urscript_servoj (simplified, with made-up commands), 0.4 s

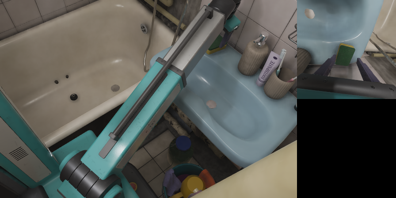R joints -13 111 198 8 -95 17, 766 208 647, 23 20 -95, 0 98 20, 81. Torso joints 322. Camera 40 -263 1379, 35 44 -83, 80 -60 2
servoj([-0.2337, 1.9343, 0.198, 0.1382, -1.6554, 0.2898])
rq_move(94)
set_torso([0.322])

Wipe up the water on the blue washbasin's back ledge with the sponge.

servoj([-0.3359, 1.9401, 0.224, -0.0697, -1.7262, 0.3200])
rq_move(64)
